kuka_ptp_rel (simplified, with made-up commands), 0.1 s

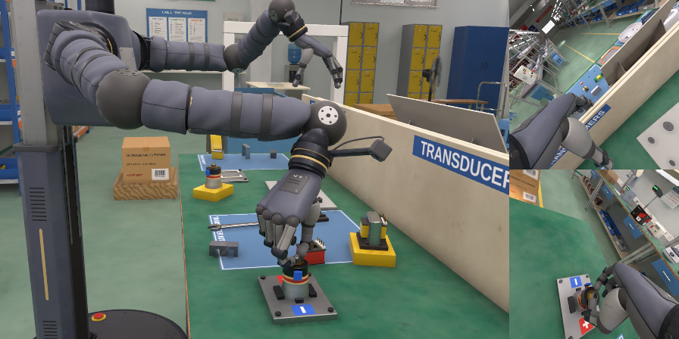R joints 66 57 -69 61 48 -106 123, 518 -592 59, 0 1 -100, -55 -84 -1, 7, tips 18 31 106, 18 63 108, 6 44 67, -10 42 59, -22 41 54. L joints 86 25 -62 92 53 -97 55, 617 89 283, 0 0 -100, -100 0 0, 96, tips 15 12 123, 21 -106 124, 4 -106 125, -13 -107 122, -28 -104 102. Torso joints 657. Base. Camera 463 -1218 358, -1 97 -24, 100 2 2

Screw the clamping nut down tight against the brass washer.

R: GRIP(5.3)
R: SET_thumb({thumb_x 0.0, thumb_y 1.9, thumb_z 0.1})
R: SET_index({index_x 0.5, index_y -2.0, index_z 0.0})
R: SET_middle({middle_x 0.0, middle_y -0.5, middle_z 3.4})
R: SET_ring({ring_x 0.0, ring_y -1.6, ring_z 3.8})
R: SET_little({little_x 0.1, little_y -0.5, little_z 3.4})
